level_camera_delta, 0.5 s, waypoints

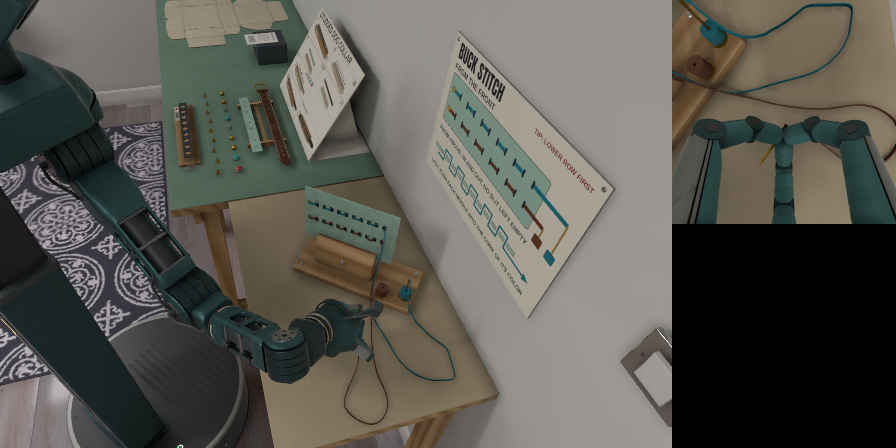R 82 834 447, 48 84 23, -23 38 -90, 2, tips 0 -11 136, 7 4 137, -8 4 137. Base. Camera 889, 3 74 67, 100 -4 0

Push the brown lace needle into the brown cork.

R519475542494464442498t500505498i496498496m504498496 B500500500
